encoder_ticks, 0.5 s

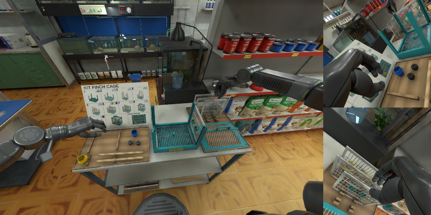R joints 106 57 -116 73 94 -45 12, 597 -415 213, -1 0 -100, 100 8 -1, 14, tips 15 32 124, 21 61 125, 4 61 125, -12 62 122, -28 64 109. L joints 2 76 -14 113 124 -34 -60, 406 265 172, 27 -39 -88, -51 72 -47, 16, tips 15 -31 125, 24 -62 125, 6 -62 125, -10 -40 66, -21 -39 60. Torso joints 381. Base. Head -5 43. Camera 75 -7 628, 73 -6 -68, -9 -100 0
3249,2697,733,2881,3120,1541,2188,14,15,32,124,21,61,125,4,61,125,-12,62,122,-28,64,109,2074,2913,1885,3337,3460,1662,1371,16,15,-31,125,24,-62,125,6,-62,125,-10,-40,66,-21,-39,60,381,0,0,2048,1992,2538

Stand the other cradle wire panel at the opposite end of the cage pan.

3233,2698,733,2881,3112,1558,2191,14,15,32,124,21,61,126,4,61,126,-12,62,122,-28,64,109,2074,2913,1885,3337,3461,1661,1370,16,15,-31,125,24,-62,125,6,-62,126,-10,-40,66,-21,-39,60,381,0,0,2048,1992,2536
